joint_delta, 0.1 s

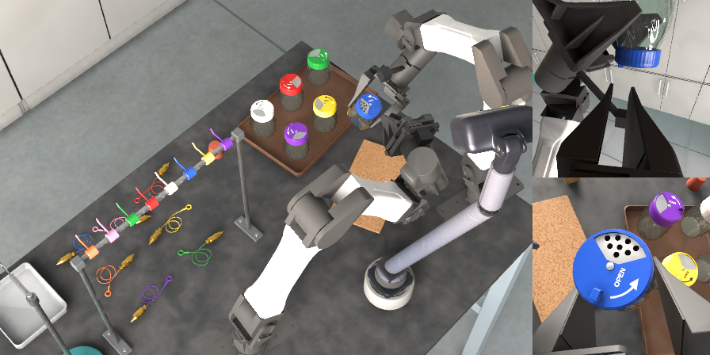R joints -2 0 120 58 44 64, 314 -159 936, 5 72 -69, 90 26 35, 64. L joints 88 32 107 -70 163 -35, 243 -168 984, 96 -25 11, 22 94 26, 18. Camera -522 564 2368, 48 -27 -84, -54 -84 -4

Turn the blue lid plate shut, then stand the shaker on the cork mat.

R500500500500500499490 L500500500511494519500
